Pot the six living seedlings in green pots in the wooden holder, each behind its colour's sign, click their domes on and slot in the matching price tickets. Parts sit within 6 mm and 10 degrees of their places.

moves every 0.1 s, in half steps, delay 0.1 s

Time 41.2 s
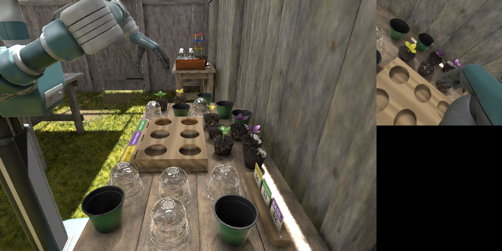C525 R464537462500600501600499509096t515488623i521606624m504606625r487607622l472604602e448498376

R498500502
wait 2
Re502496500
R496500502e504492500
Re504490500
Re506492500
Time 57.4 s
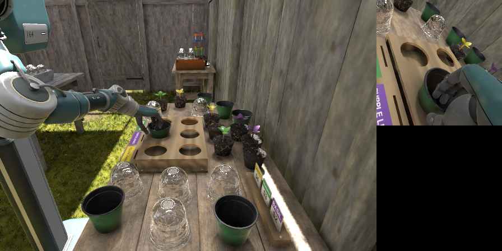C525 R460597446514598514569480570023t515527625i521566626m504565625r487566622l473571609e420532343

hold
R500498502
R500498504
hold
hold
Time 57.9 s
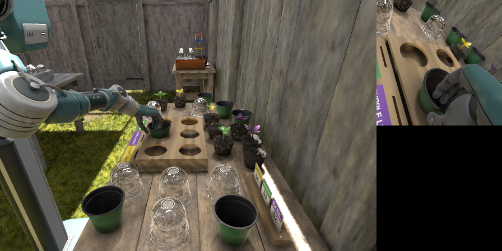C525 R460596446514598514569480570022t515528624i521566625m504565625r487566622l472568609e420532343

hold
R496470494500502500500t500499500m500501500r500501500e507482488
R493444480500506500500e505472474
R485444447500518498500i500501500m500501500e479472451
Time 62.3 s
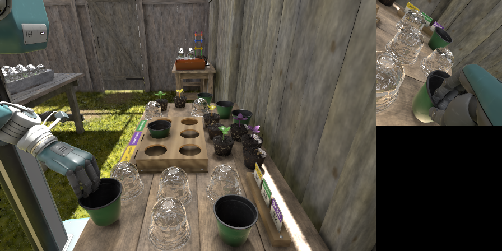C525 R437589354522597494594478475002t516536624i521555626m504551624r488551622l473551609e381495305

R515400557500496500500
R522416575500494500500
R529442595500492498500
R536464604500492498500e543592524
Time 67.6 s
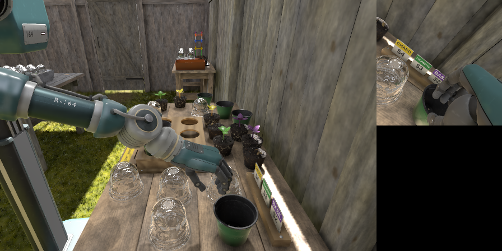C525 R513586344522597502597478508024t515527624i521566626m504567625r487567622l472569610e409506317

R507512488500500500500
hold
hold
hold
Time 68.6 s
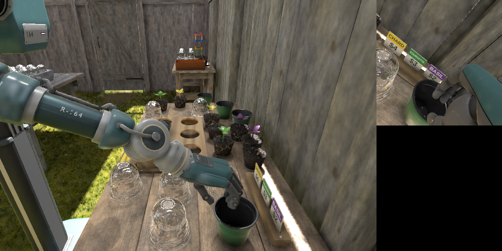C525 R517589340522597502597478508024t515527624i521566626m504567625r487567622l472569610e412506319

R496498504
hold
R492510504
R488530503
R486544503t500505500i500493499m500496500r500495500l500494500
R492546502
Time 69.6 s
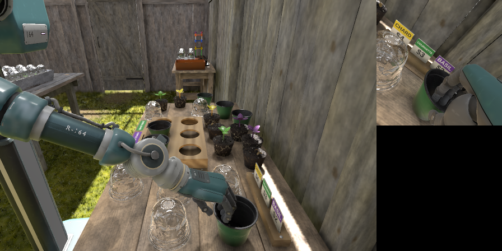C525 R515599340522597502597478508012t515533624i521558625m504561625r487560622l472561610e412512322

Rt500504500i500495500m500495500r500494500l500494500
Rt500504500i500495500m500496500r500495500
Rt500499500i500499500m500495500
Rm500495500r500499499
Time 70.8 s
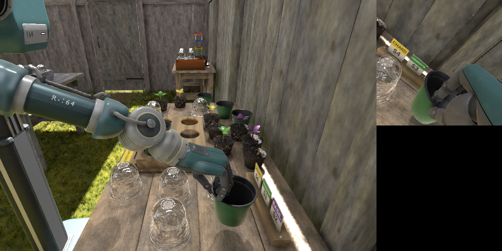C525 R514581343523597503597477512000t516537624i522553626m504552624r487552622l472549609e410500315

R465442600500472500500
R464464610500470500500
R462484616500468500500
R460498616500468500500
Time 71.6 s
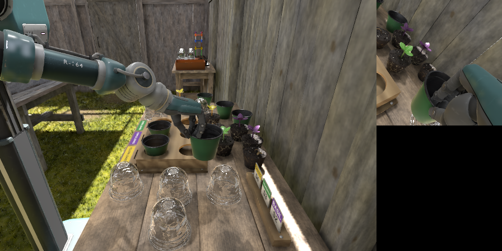C525 R501569384520597510585478548000t516537625i522552626m504552624r487552622l472549609e413497316

R464532608502470500500
R467538598500472500500
R474546574500480500500
R483548549500488500500
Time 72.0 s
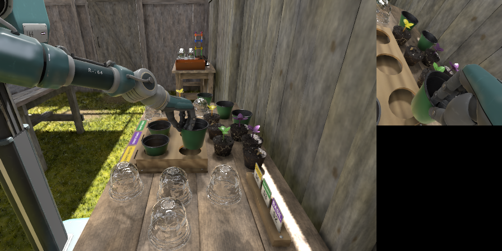C525 R494576406517597515573477565000t516537625i522552626m504552624r487552622l472549609e420502323

R491532523500494500500
hold
hold
hold
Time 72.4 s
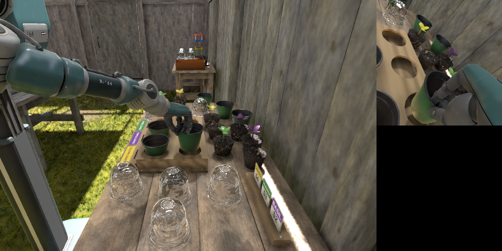C525 R492582412516597516568478569000t516537625i522552626m504552624r487552622l472549609e423506327

hold
Rt499512496
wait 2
R500530504504500498500
R500558506506500496500t499509497i499493497
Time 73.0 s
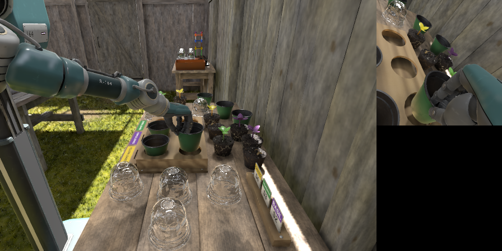C525 R492582412516597516568477569000t516537625i522552626m504552624r487552622l472549609e423506327

R498574504t500503499i499498499r500499500
R498560504t500499500i500501500m500501500r500501500
R498538502t500499500i500501500m500502500r500502500l500502500
Rt500498500i500502500m500503500r500502500l500503500
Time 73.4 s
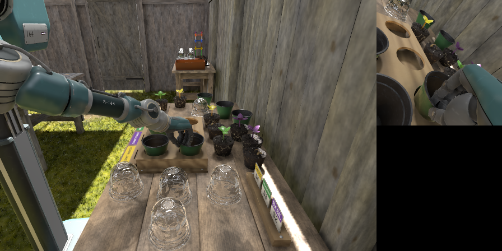C525 R492596413517597518568475569002t516536625i522554626m504552624r487553623l472549609e422514330

Rt500498500i500503500m500503500r500503500
Rt500495500i500507500m500506501r500507500l500506500
Rt500492500i500514500m500510501r501507499l500517501
Rt499495500i500509500r500508499l500514500
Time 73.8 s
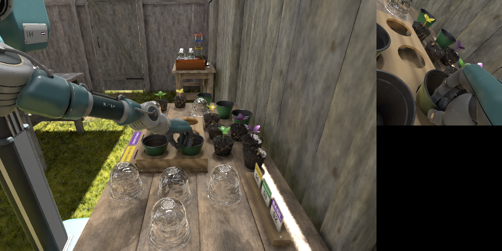C525 R492596413517597518568475569012t516532625i522559626m504558624r487559622l472555609e422516331

Ri499504499r500506499l500509500
Rm500502500
Rl500501500
R498482506i500501500m500502500r500501500l500501500
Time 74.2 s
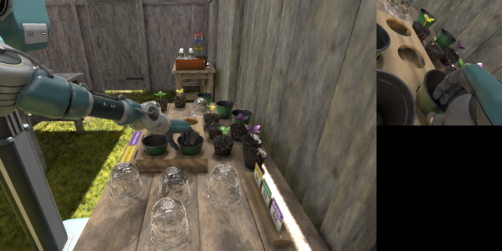C525 R492596413517597518568475569022t515528625i521565625m504565625r488566621l472567609e422516331

R499452512
R506436536500502500500
R514446571e532496528
R520464603498504502500e545516556
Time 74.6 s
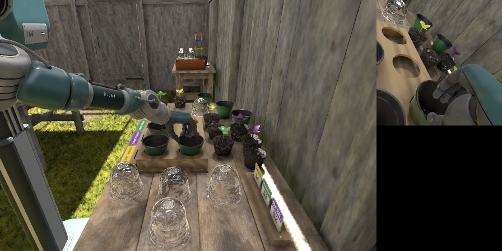C525 R494588417518597518569475568024t515528625i521566625m504566625r488566621l472568609e423513330

R524478613e550526573
R524484615498504502500e546530580
R524488613498504500500e543526586
R522490607500504500500e539524590
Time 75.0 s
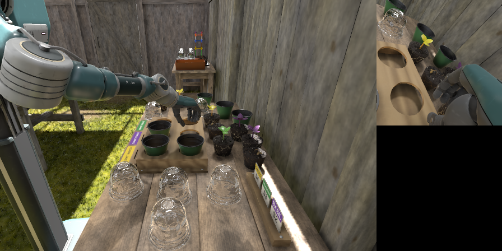C525 R499583439517597517571476567024t515528625i521566625m504566625r488566621l472568609e432518344

R522496601500504500500e533520588
R514500575e524514569
R506500540
hold
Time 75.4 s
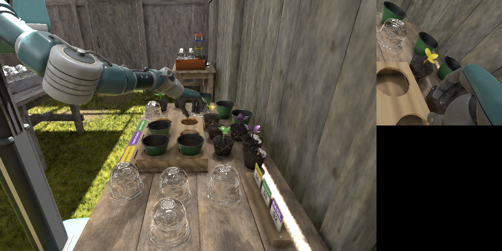C525 R503583457517597516572477565024t515528625i521566625m504566625r488566621l472568609e439522361

R498498500
hold
hold
B505505505
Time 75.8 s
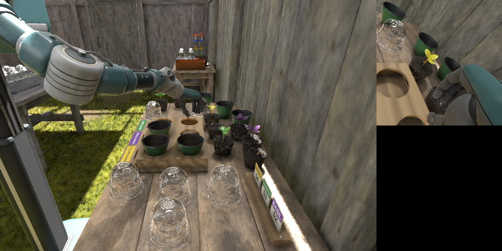C525 R503583457517597516572476565024t515528625i521566625m504566625r488566621l472568609e439522362

B514515514
B524527525
R503504510498500500500 B533538535
B539545541
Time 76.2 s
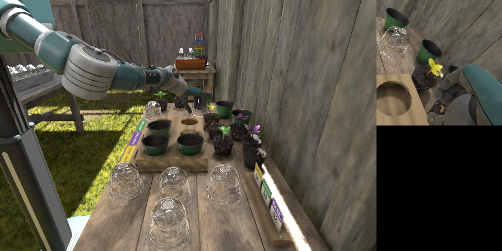C525 R507582470516597517569476568024t515528625i521566625m504566625r488566621l472568609e445522370

B542549545
B542550545
B540548544
R494496496 B537543539
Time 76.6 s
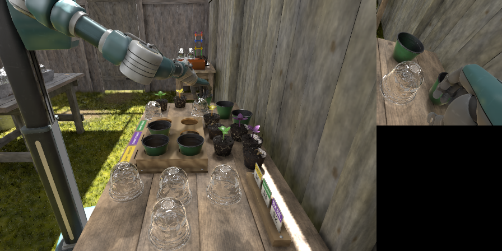C525 R515583512514597518560477576024t515528625i521566625m504566625r488566621l472568609e465522403

B530535532
B522525523
B512513513
hold
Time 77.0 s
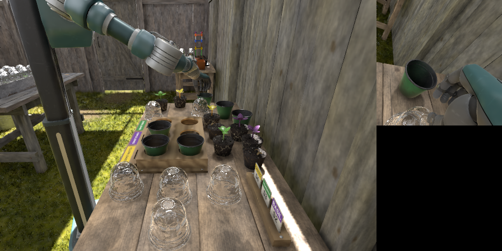C525 R517583540513597519553477581024t515528625i521566625m504566625r488566621l472568609e478522429

hold
hold
hold
hold
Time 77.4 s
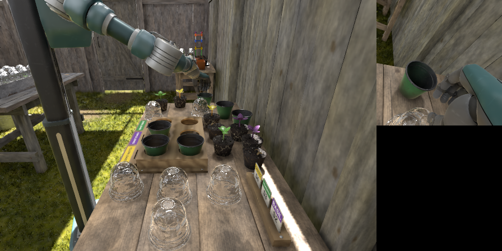C525 R517582539513597520553476581024t515528625i521566625m504566625r488566621l472568609e479522431

hold
hold
hold
hold
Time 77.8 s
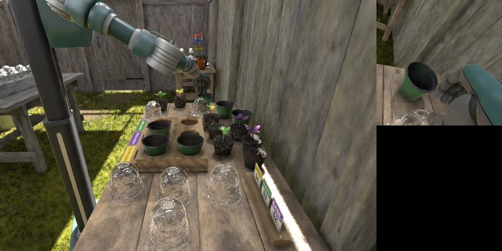C525 R517583540513597520553477581024t515528625i521566625m504566625r488566621l472568609e479522431

hold
R497500526500502500500
R497504552
R496514574498504500500
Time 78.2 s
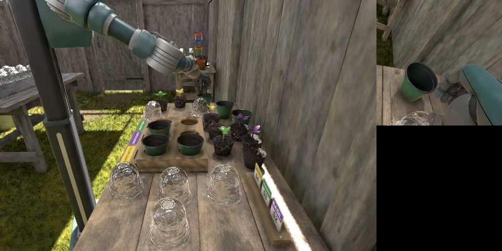C525 R517583543513597520554476581024t515528625i521566625m504566625r488566621l472568609e479522433

R498526576498504500500
R497532562498504500500
R498532540
R497520518
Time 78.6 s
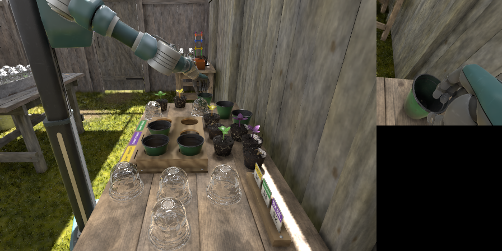C525 R517588556513598518556478580024t515528625i521566625m504566625r488566621l472568609e477525448

hold
hold
R498500500
hold
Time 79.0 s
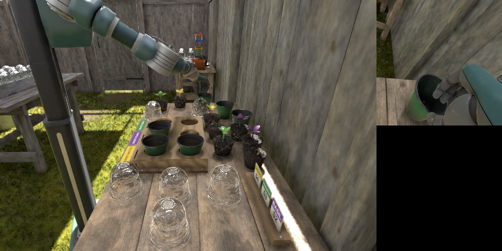C525 R517590557513597518556478580024t515528625i521566625m504566625r488566621l472568609e476526451

hold
hold
R501516512
R503534520t500504499i500498500m500498500r500498500l500497500
R501546518500502500500t500506499i500495500m500496500r500496500l500495500
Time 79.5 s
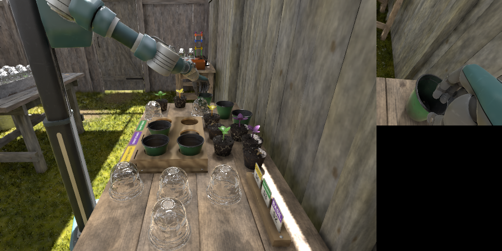C525 R517590558513597518556478580024t515528625i521566625m504566625r488566621l472568609e476527452

R500542508t500505500m500496500r500496500l500495500
R498526502t500503500i500495500m500496500r500496500l501495500
R498508500t500503500i500495500m500496500r500496500l501495500
Rt500504500i500495500m500496500r500496500l500495500
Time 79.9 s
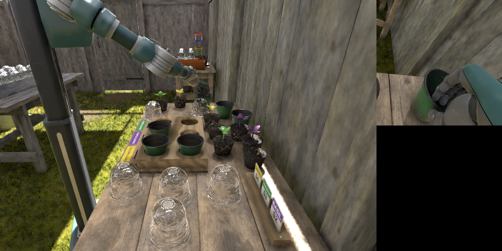C525 R518599560513597518556478579013t515533624i521561625m504562625r488562621l472562609e472530458

Ri500495500m500496500r500496500l500495500
Rt500504500i500495500m500496500r500496500l500495500
Rt500504500i500495500m500495500r500495500l501495500
Rt500499500i500499500m500495500r500495500
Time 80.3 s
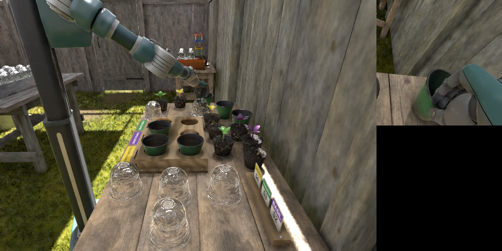C525 R518599560513597518556478579005t515537624i521556626m504558625r488557621l472557609e472530458

Rm500495500r500496500
Rt500506498i500496499m500501500r500495500l500496500
R496482500t500512497i500493498m500501499r500496500l500497500e512488495
R496448498t500515495i499491497m500500499e523474481
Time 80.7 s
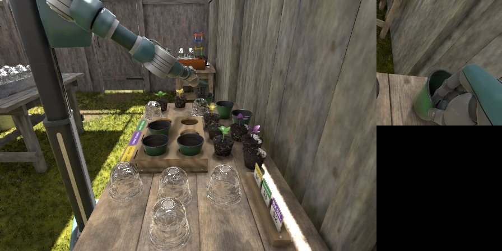C525 R518599560513597518556478579003t516535625i521555626m504552625r488552622l472553609e472530458

R493412490t500514496i499492497e534462462
R489392475t500512496r501496498
R481392453500498500500
R476406431
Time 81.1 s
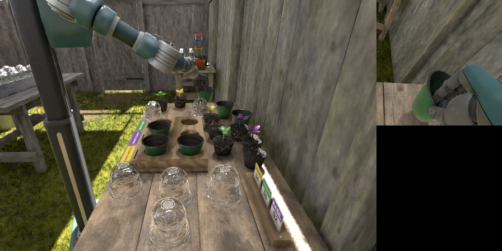C525 R517584558513597518557477579000t516538624i521554626m504552624r487551623l472551609e478524450

R471430411
R466450398
R464472390
R462488386e484482387
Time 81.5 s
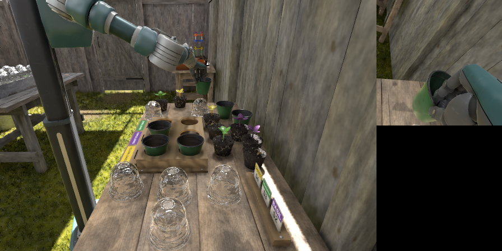C525 R513569542513597519556477579000t516538624i521554626m504552624r488550622l472551609e481519430

R464502384
R462510384
R464514386
R462516388
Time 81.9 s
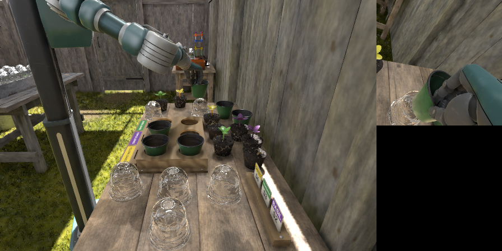C525 R507568521513597519556477579000t516538624i521554626m504552624r488550622l472551609e476516407

R464520388
R462522388
R464526390e441458413
R466534396e442458423
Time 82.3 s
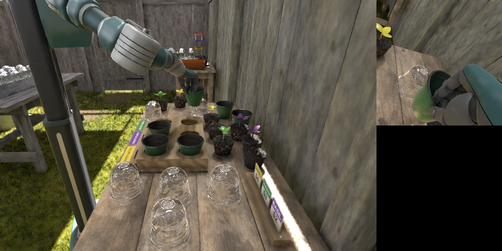C525 R499572495513597519556477579000t516538624i521554626m504552624r488550622l472551609e465511387

R473542415
R481550441
R488542469
R493524488
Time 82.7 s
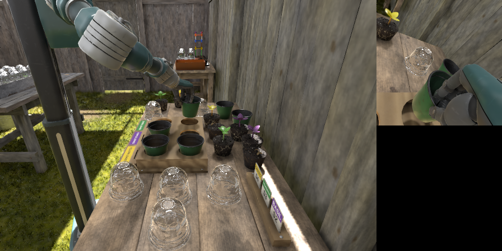C525 R494580477513597519556477580000t516538624i521554626m504552624r488550622l472551609e455506375

hold
Rt499511496
hold
R498502502498500498500
R498528506496500496500
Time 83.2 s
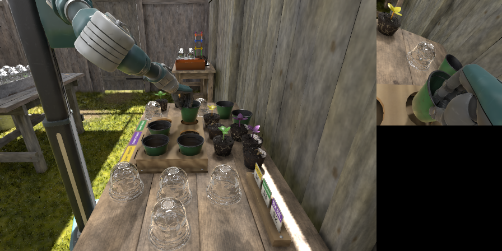C525 R493583476513597519556477580000t516538624i521554626m504552624r488550622l472551609e454507374

R499554510494500494500t499509497i500494498
R497566510t500503499i500498499r500499499
R498558506t500499500i500501500m500501500r500501500l500501500
R496536502t500499500i500501500m500502500r500502500l500502500
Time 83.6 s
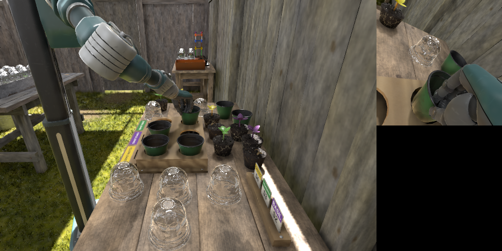C525 R493592477515598516556479580001t516537625i521554626m504552624r487550622l472551609e454513377

R498514500t500498500i500502500m500503500r500502500l500503500
Rt500498500i500502500m500503500r500502500l500503500
Rt500495500i500508500m500506501r500507500l500505500
Rt499492500i500510500m500510501r501510500l500512500
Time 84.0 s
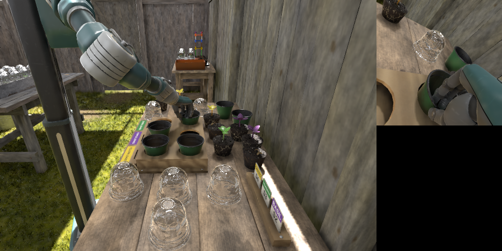C525 R493596477515598516555478580006t516535625i521556626m504555624r487553622l472553609e453516379

Rt499494500r500508499l500510500
Ri500503499r500507500l500507500
Rm500502500l501505500
hold
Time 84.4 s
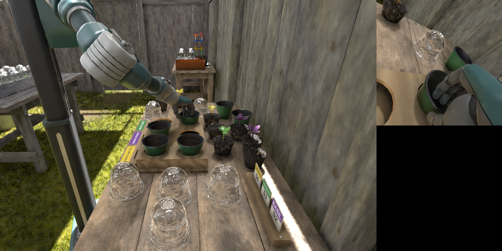C525 R493596477515598516555478580022t515528625i521565626m504564625r488563622l472565609e453516379

R500480502i500501500m500501500r500502500l500503500
R508448502500502500500m500501500
R534430506500506500500
R571440512500512500500e535468510
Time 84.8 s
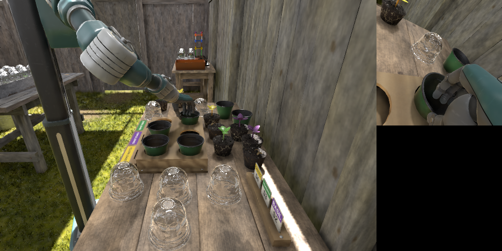C525 R494592477515598516556478580023t515528625i521566625m504566625r488567622l472569609e454514378

R601458517502516500500e544482528
R615474518502518500500e546492538
R617482518502520500500e544498544
R617488518502520500500
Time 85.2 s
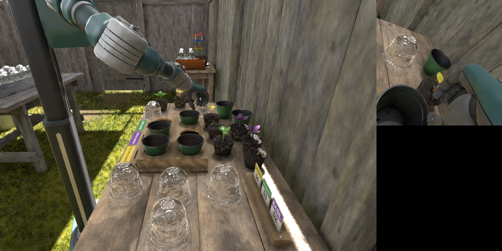C525 R512583479516597515564478574023t515528625i521566625m504566625r488567622l472569609e461510382

R617492518502520500500
R617498518502520500500
R615504518502518500500
R611514516502518500500
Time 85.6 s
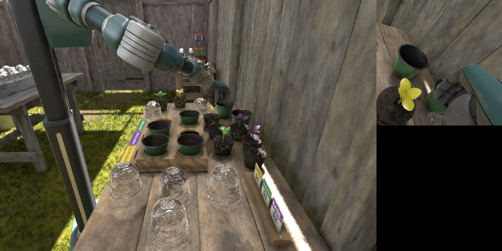C525 R537581483518597514573478564023t515528625i521566625m504566625r488567622l472569609e470511393

R591528513500516500500
R561542509500512500500
R528540504
R508524500
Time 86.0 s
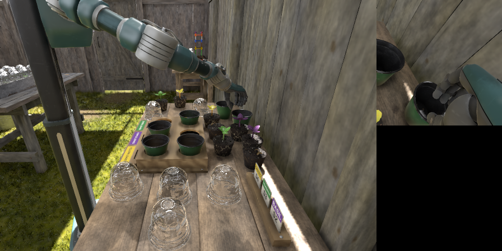C525 R556586486518598513580478556023t515528625i521566625m504566625r488567622l472569609e477513407

R498506500
hold
hold
hold
